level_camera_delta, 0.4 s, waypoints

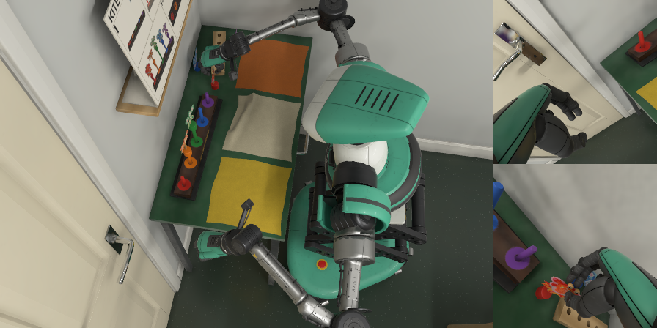R -154 1430 1094, -1 97 24, -100 -2 5, 14, tips 15 33 124, 24 63 126, 6 62 125, -10 40 65, -21 39 59. L -125 1360 407, 0 100 0, 98 0 -20, 26, tips 15 -26 124, 24 -67 126, 7 -67 125, -10 -41 66, -21 -39 60. Base. Camera 2293, -2 89 45, 100 2 0

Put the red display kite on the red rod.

R500514499500500500504t500497500i500501500m500502500r500500501l500501501 L500500500500500500499t500500500i501500500m500500500r500500500l500500500 B500500500
